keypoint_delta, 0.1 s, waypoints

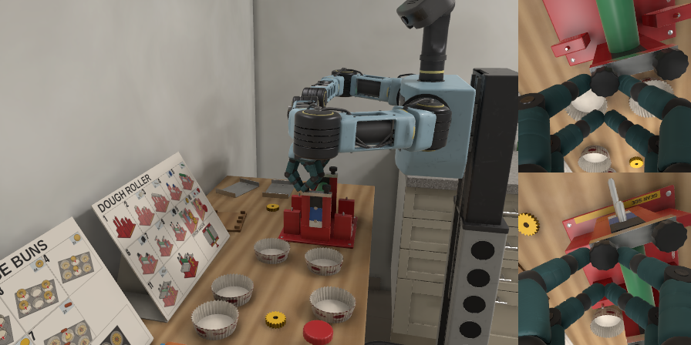R 164 431 1326, 0 100 0, 85 0 -53, 19, tips 18 -18 130, 19 17 131, -19 6 127, -19 -7 127. L 118 431 1159, 0 100 -1, 85 0 -52, 20, tips 18 18 131, 19 -18 131, -19 -8 127, -19 7 127. Base. Camera 612, -1 32 95, 100 2 0

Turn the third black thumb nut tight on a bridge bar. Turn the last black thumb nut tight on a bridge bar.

R491500513530499504471499496t500508498i500489496m500500501r500500501 L492500514471499494531499502t500495499i500508498m500495502r500504502 B500500501
